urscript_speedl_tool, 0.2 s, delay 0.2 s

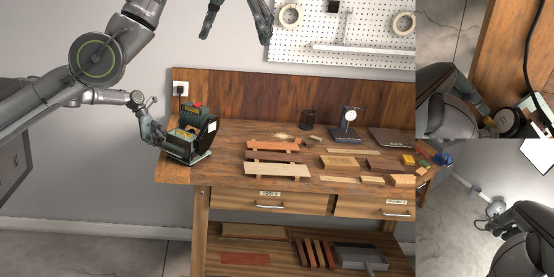R 71 203 947, 0 100 0, 100 0 -3, 114, tips 18 -13 147, 25 124 148, 5 125 149, -15 125 145, -33 123 122. L -138 871 1716, 77 24 -59, 14 -97 -21, 11, tips 18 -35 148, 18 -76 149, 7 -52 88, -12 -48 79, -25 -47 71. Camera 1816, 3 44 90, 100 -6 0

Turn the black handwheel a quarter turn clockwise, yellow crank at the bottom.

speedl(in_tool([0.000, -0.002, -0.001, 0.00, 0.00, 0.00]), a=5) # right
rq_move(0) # right
set_thumb([0.000, 0.000, 0.000]) # right
set_index([0.000, 0.000, 0.000]) # right
set_middle([0.000, 0.000, 0.000]) # right
set_ring([0.000, 0.000, 0.000]) # right
set_little([0.000, 0.000, 0.000]) # right
speedl(in_tool([0.000, 0.000, 0.000, 0.00, 0.00, 0.00]), a=5) # left
rq_move(232) # left
set_thumb([-0.001, -0.008, 0.000]) # left
set_index([-0.003, 0.007, 0.001]) # left
set_middle([0.000, 0.000, 0.000]) # left
set_ring([0.000, 0.000, 0.000]) # left
set_little([0.000, 0.000, 0.000]) # left
